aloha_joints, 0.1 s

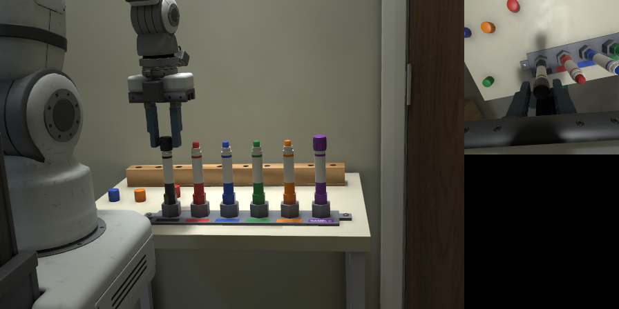R joints 13 8 136 0 37 -5, 393 -79 150, 0 0 -100, -14 -99 0, 32. Torso joints 536. Base. Camera -590 -374 353, 96 17 -23, 16 -99 -5
[0.231, 0.133, 2.366, -0.005, 0.643, -0.088, 0.29, 0.536, 0.000, 0.000, 0.000]

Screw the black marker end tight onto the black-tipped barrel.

[0.233, 0.133, 2.368, -0.006, 0.640, -0.657, 0.29, 0.536, 0.000, 0.000, 0.000]
